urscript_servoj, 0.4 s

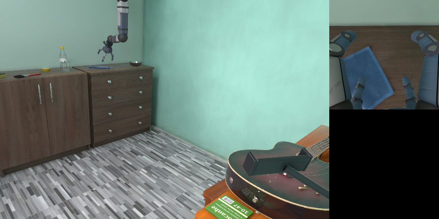R joints -5 -7 98 2 -51 128, 418 32 934, 64 4 -77, -43 -81 -40, 141, tips 0 -79 146, 78 0 146, 0 78 147, -78 0 147. Torso joints 571. Base. Camera -2249 886 1282, 81 -50 -32, -51 -86 5
servoj([-0.0939, -0.1239, 1.7099, 0.0327, -0.8938, 2.2379])
rq_move(16)
set_thumb([0.000, -0.079, 0.146])
set_index([0.078, 0.000, 0.146])
set_middle([0.000, 0.078, 0.147])
set_ring([-0.078, 0.000, 0.147])
set_torso([0.571])
set_base([0.000, 0.000, 0.0000])

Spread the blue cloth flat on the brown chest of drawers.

servoj([-0.0713, 0.0159, 1.3793, 0.0454, -0.7024, 2.2018])
rq_move(15)
set_index([0.079, 0.000, 0.147])
set_ring([-0.079, 0.000, 0.147])
set_base([0.000, 0.000, -0.0001])
